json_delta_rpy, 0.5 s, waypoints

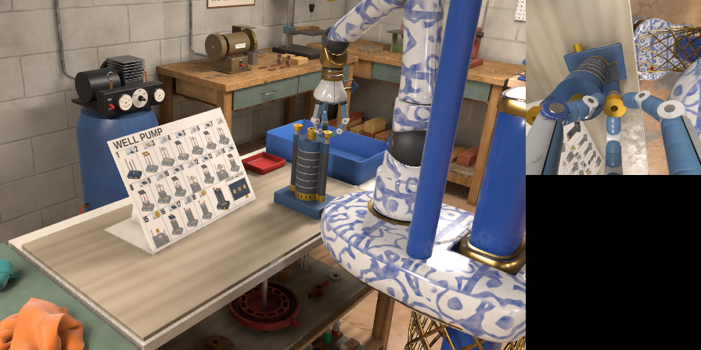R 363 -106 265, 0 0 -100, -76 66 0, 22, tips 0 -19 146, 18 10 146, -15 9 146. Base. Camera -424 1081 737, 60 -70 -40, -75 -66 4

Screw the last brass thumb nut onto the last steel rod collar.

{"arm": {"position": {"x": 0.6, "y": 0.2, "z": -0.1}, "rotation": {"roll": -0.3, "pitch": 0.3, "yaw": -5.5}, "grip": 0.05, "thumb": {"thumb_x": 1.0, "thumb_y": 4.5, "thumb_z": -2.0}, "index": {"index_x": -11.1, "index_y": -6.0, "index_z": -5.1}, "middle": {"middle_x": 5.9, "middle_y": -2.6, "middle_z": -2.5}}, "base": {"forward": 0.0, "left": -0.4, "turn_left": 0.0}}
